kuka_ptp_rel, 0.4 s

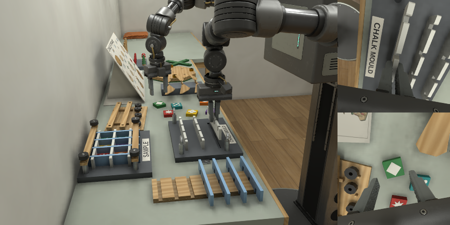R joints 105 30 -126 92 -61 12 43, 563 -281 833, 0 0 -100, -95 -32 0, 57. L joints 101 10 -110 117 -69 2 100, 422 81 842, 0 0 -100, 100 -9 0, 7. Torso joints 663. Base. Camera 735 1076 1304, -14 -91 -39, -98 17 -4

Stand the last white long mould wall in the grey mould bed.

R: PTP_REL {A1 -0.05, A2 -0.17, A3 -0.01, A4 -0.21, A5 -0.03, A6 0.10, A7 -0.03}
L: PTP_REL {A1 -1.70, A2 -0.07, A3 -0.93, A4 -0.79, A5 0.46, A6 -1.72, A7 -0.83}
L: GRIP(0.3)
